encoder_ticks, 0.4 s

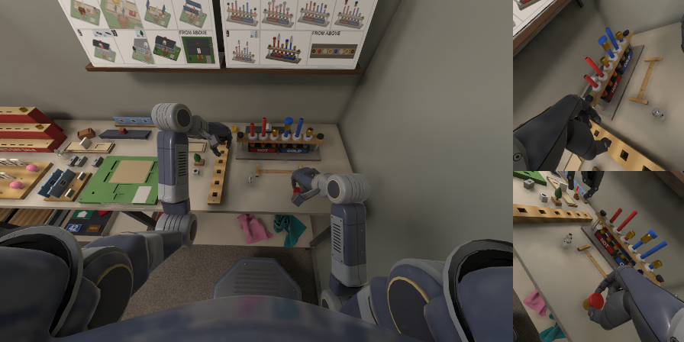R joints 4 -1 -8 126 11 -90 -15, 390 -135 64, 0 1 -100, 92 39 0, 14, tips 15 26 124, 16 67 126, 6 44 68, -10 40 60, -21 40 54. L joints 6 33 -7 101 24 -101 -22, 513 137 134, -1 0 -100, -82 57 1, 19, tips 14 -23 124, 15 -71 126, 6 -44 74, -10 -40 66, -21 -39 59. Torso joints 561. Base. Camera 103 2 610, 56 2 -83, 3 -100 0
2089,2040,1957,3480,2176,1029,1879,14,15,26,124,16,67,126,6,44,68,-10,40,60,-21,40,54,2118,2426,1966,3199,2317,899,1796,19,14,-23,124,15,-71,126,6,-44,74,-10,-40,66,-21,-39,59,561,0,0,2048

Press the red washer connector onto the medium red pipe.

2010,2273,1902,3373,2146,925,2022,0,16,44,119,18,50,120,6,44,64,-10,41,57,-21,41,51,2118,2426,1966,3199,2317,899,1796,19,15,-23,124,15,-70,126,6,-44,74,-10,-40,66,-21,-39,59,561,0,0,2048
